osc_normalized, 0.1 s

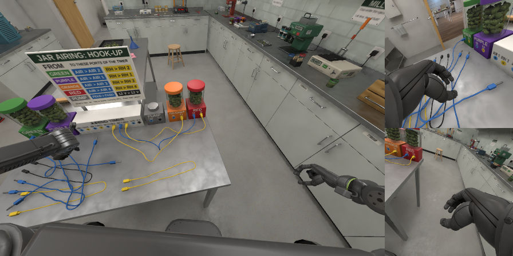R 329 -402 141, 4 38 -93, 100 -9 0, 21, tips 12 22 104, 20 56 105, 5 56 105, -8 34 55, -18 33 50. L 395 586 123, 36 11 -93, 29 -96 1, 21, tips 12 -23 104, 20 -56 105, 6 -57 105, -8 -34 56, -18 -33 50. Base. Head 4 50. Camera 127 5 652, 64 4 -77, 7 -100 0

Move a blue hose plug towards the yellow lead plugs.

[0.000, 0.000, 0.000, 0.000, 0.000, 0.000, 0.48, 0.000, 0.000, 0.000, 0.000, 0.000, 0.000, 0.000, 0.000, 0.000, 0.000, 0.000, 0.000, 0.000, 0.000, 0.000, 0.125, 0.031, -0.045, -0.001, 0.008, 0.002, 0.47, 0.000, 0.000, 0.000, 0.000, 0.000, 0.000, 0.000, 0.000, 0.000, 0.000, 0.000, 0.000, 0.000, 0.000, 0.000, 0.000, 0.000, 0.000, 0.000, 0.000]
